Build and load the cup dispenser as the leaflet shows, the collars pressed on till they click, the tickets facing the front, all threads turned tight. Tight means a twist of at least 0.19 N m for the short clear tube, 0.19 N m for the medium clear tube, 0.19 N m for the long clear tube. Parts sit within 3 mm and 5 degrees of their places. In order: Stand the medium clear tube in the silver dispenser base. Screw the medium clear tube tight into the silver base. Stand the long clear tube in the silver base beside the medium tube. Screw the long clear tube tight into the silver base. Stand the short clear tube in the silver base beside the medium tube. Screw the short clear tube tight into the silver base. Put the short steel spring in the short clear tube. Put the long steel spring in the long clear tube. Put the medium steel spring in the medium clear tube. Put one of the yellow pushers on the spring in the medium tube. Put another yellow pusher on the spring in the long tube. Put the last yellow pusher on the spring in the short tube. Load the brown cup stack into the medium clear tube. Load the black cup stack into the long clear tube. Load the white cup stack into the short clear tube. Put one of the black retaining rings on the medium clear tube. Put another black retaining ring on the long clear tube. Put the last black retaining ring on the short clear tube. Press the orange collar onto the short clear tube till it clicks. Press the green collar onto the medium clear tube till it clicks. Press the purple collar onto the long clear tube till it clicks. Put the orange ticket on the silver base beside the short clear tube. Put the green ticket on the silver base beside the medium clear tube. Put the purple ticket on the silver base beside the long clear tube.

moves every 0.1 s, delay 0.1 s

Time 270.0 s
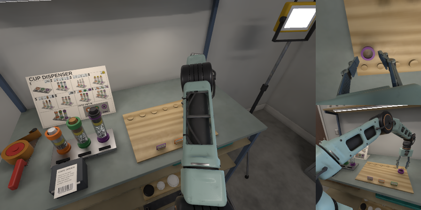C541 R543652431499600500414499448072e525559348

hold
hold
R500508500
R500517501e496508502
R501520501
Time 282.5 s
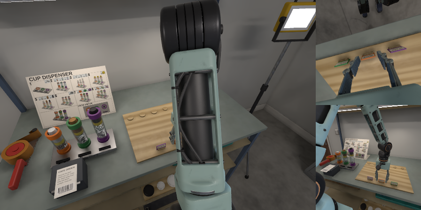C541 R522659370498600505407500464064e509518317

hold
hold
hold
hold
hold
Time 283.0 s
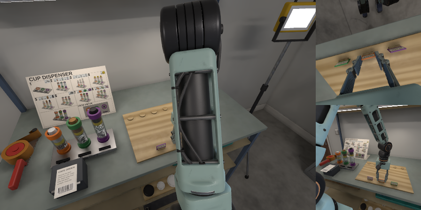C541 R522659370498600505407500464049e509518317

R500500500500500500504
hold
hold
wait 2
R500491500
R497480500
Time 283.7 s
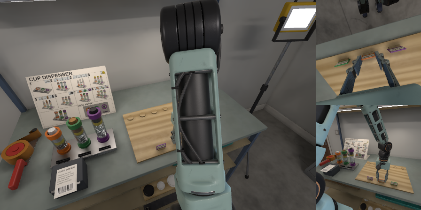C541 R522658370498600505407500464049e509518315

R488474497
R476475495
R463479492
R454484491
R448488490
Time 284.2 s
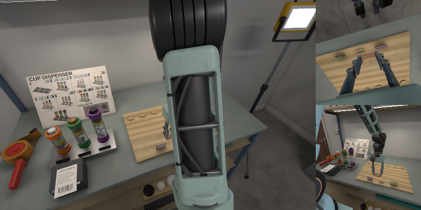C541 R507645367498600505407500464049e503511303

R446492489500500500500
R446494489
R447496489
R446496490e480502490
R446496490
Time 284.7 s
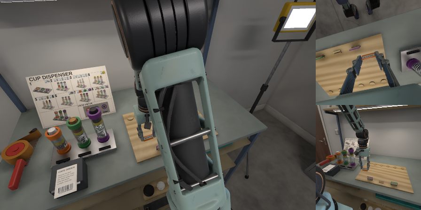C541 R477642361499600505407501464049e493511296

R446496489
R447496490
R446497490
R446497489
R446496489
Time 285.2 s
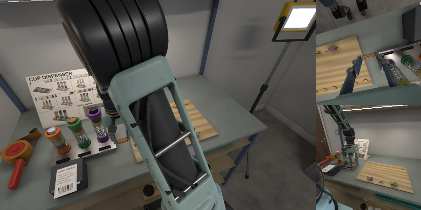C541 R447640355499600505407500464049e482513292

R446496490
R446496490
R446497490
R445497489e473515494
R445498489
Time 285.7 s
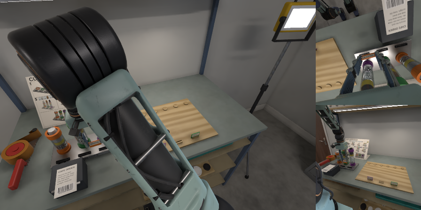C541 R417638348498600504407500464049e468520290

R446500490501500500500
R447503490
R451509491
R458514492
R468518494
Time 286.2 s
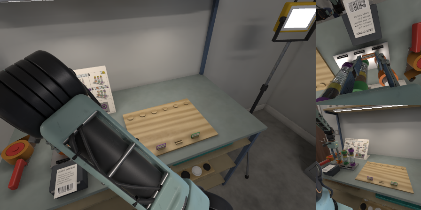C541 R390641343499600505407501464049e453533290

R478521496
R487520498
R494517499
R498510499
R500503500
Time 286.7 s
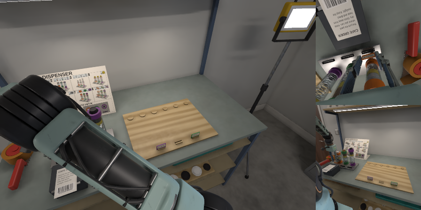C541 R383650341498600505407500464049e448541291

hold
hold
R501506498500501500500
R501511497
R501508498
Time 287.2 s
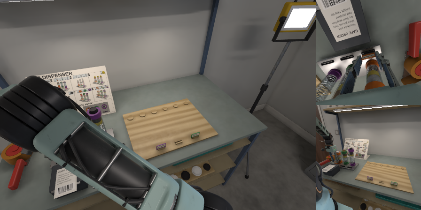C541 R384653341498600505406500465049e447541291

hold
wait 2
R500499499
R500498499499500500500
R500499499
hold
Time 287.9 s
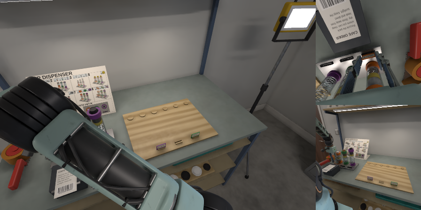C541 R384653340498600504406500465049e447541291

R500500500
hold
hold
R500502500500499500500
R500504500
R500504500
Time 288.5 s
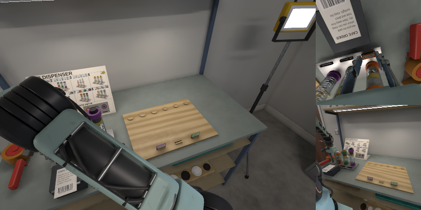C541 R384654340498600504407500464049e447541291

hold
hold
hold
R500503500500500501500
R500506500500500501515
R500505501
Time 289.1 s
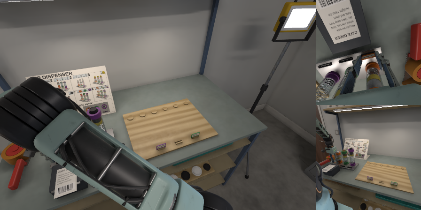C541 R384655340497600504407499464049e447542291

hold
R500500500
hold
hold
R501489500
R505477501
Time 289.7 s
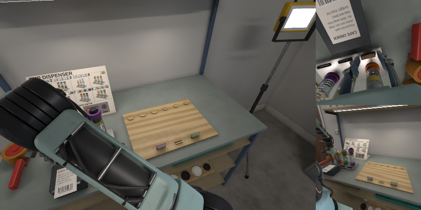C541 R384655340497600504407499464064e448541291

R517474504
R530478508
R542484511
R548490512500500500500
R551495512501500500500
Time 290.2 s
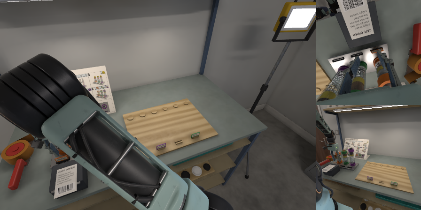C541 R399644344497600505407499464064e459528291

R551497512
R552499513e522483500
R552500513501500499500e521485501
R551501512e523486503
R551501513501500500500e523488504
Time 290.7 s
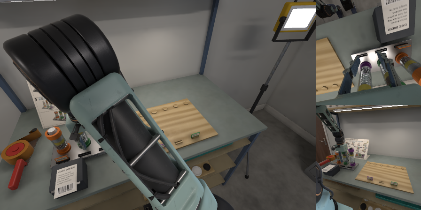C541 R427643351496600507407499464064e473518292

R551501513501500500500
R551501512501500500500
R552501513501500500500
R552502513501500500500
R551502513501500499500
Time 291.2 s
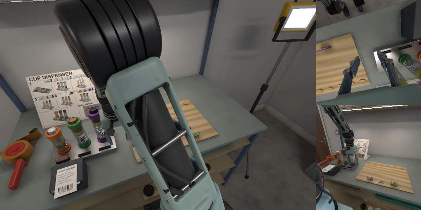C541 R455644359495599509407499464064e486513295

R551501512502500499500
R551501512
R552501513501500500500
R552502514501500500500
R551502513501500500500
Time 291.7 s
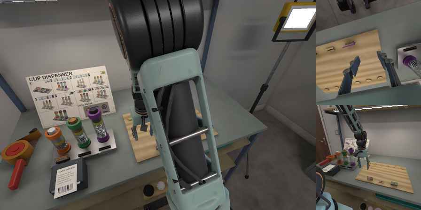C541 R484645366495599512407499464064e498511299

R550501512502500500500
R551501513
R551502513501500500500
R552503513501500500500
R551503513
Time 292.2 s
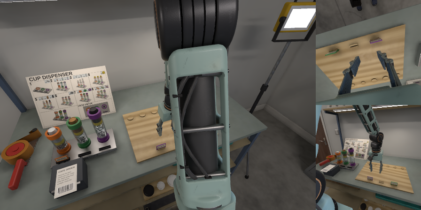C541 R512645374494599514407499463064e510512306

R548504512501500500500
R546505512
R541506510e515508514
R533507508501501499500e512508512
R527508507e512508511
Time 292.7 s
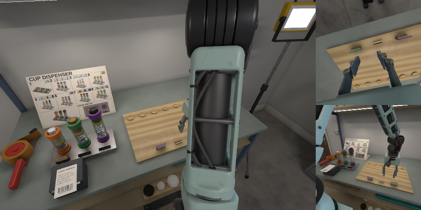C541 R537648380493599515407499463064e520516314

R520509505501500500500e510507510
R513511503
R506507502
hold
hold
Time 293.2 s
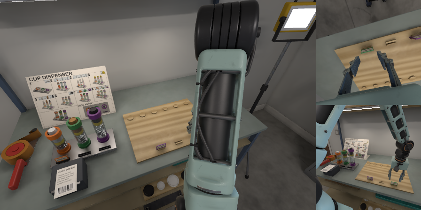C541 R545653382493599516407499463064e523519317

hold
R502508497
R503515494
R503516493
R502512495
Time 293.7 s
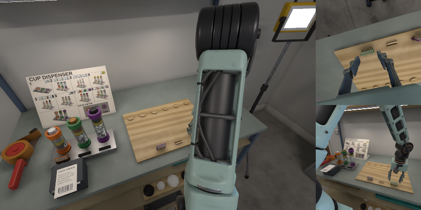C541 R545657380493599516407500463064e525520319

R501506497
R501502499
hold
R500500500500500499477
hold
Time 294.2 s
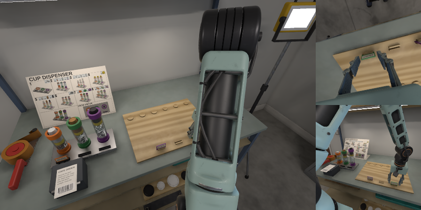C541 R546659380493599516407500463064e526521320

hold
hold
hold
hold
hold
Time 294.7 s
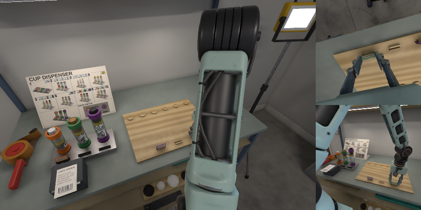C541 R546659379494599516407500463049e526521320

R500500500500500500504
hold
hold
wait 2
R500491500
R497481500
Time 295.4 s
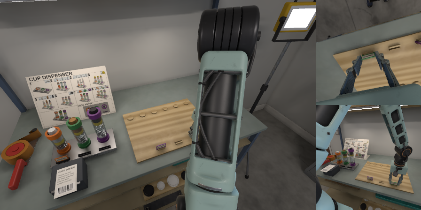C541 R546658379494599516407500463049e525520319

R488475498
R476476495
R463480492500501500500
R454486489
R449492489
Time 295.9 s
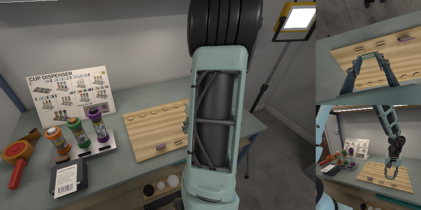C541 R531646376495598517407501464049e516512308

R447496489
R448498489
R447498489
R447499489
R448500490
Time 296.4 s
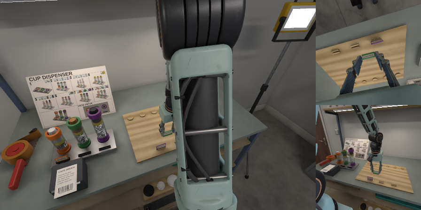C541 R501645370495599516407501464049e505510300

R448500489
R447500488
R447500489
R447500489
R447499489e475504491
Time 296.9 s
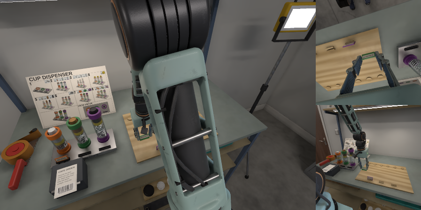C541 R472645363494599516407501464049e493510296

R447499489
R447500489
R447500489
R447500489
R447500489
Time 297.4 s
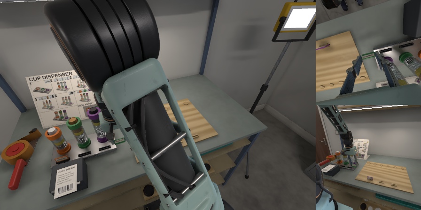C541 R443645357494599516407500464049e479514291

R447501489
R448502490
R453503491
R458504491501500501500
R464506492
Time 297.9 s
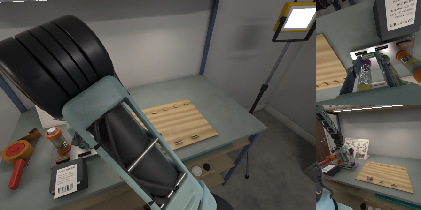C541 R416646351494599516407500464049e465522288

R470508494
R479510496
R487511497
R494507499
hold
